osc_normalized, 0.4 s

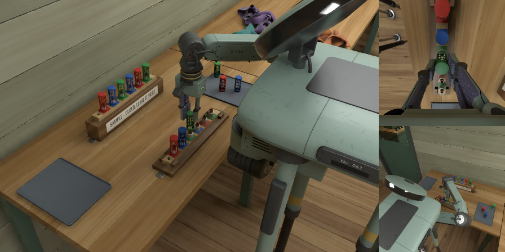R 491 -95 135, 0 0 -100, 100 0 0, 25. Base. Camera -26 730 882, 41 -65 -63, -84 -54 1

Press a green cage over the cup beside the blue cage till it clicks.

[0.005, -0.001, -0.052, 0.000, 0.000, 0.000, 0.73, 0.000, 0.000, 0.000]
